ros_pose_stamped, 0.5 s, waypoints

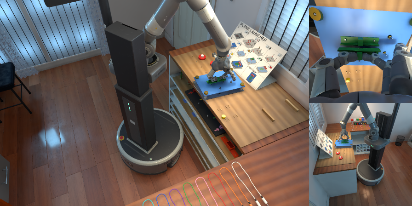R 301 -399 897, 3 -3 -100, 80 -60 4, 8, tips 0 -19 157, 30 105 172, 0 13 159, -30 99 175. Base. Camera -793 -794 1955, 49 44 -76, 62 -78 -5
pose: {position: {x: 0.3013, y: -0.3985, z: 0.8967}, orientation: {x: 0.895, y: 0.446, z: 0.007, w: 0.020}}
gripper: {position: 0.0085}
thumb: {thumb_x: 0.0000, thumb_y: -0.0190, thumb_z: 0.1570}
index: {index_x: 0.0303, index_y: 0.1053, index_z: 0.1721}
middle: {middle_x: 0.0000, middle_y: 0.0128, middle_z: 0.1595}
ring: {ring_x: -0.0303, ring_y: 0.0994, ring_z: 0.1749}
base: {forward: 0.0000, left: 0.0000, turn_left: 0.000}

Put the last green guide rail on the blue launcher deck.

pose: {position: {x: 0.3004, y: -0.4005, z: 0.8938}, orientation: {x: 0.896, y: 0.444, z: 0.008, w: 0.020}}
gripper: {position: 0.0000}
thumb: {thumb_x: 0.0000, thumb_y: -0.0127, thumb_z: 0.1541}
index: {index_x: 0.0303, index_y: 0.1074, index_z: 0.1708}
middle: {middle_x: 0.0000, middle_y: 0.0022, middle_z: 0.1542}
ring: {ring_x: -0.0303, ring_y: 0.0991, ring_z: 0.1750}
base: {forward: -0.0002, left: 0.0000, turn_left: 0.000}
